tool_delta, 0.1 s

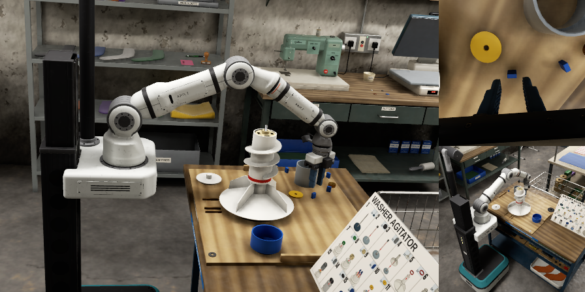R 426 842 1811, -1 100 0, 78 0 62, 31. Base. Camera 917, 3 37 93, 100 -9 0

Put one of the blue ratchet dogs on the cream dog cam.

R500500507499499501500 B500500500
